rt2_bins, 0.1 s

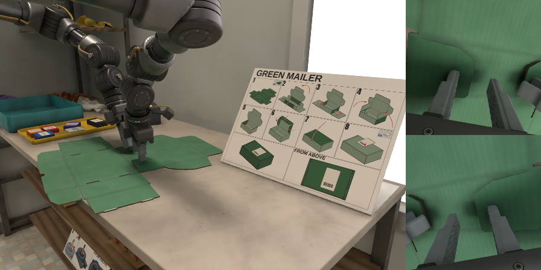R 487 -50 32, 18 34 -92, -20 -91 -37, 36. L 509 46 32, 3 -38 -92, -20 -91 37, 36. Base. Camera 22 -817 354, 65 70 -29, 73 -69 0

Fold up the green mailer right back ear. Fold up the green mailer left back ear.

0 128 128 128 128 128 128 171 128 128 128 128 128 128 171 128 128 128
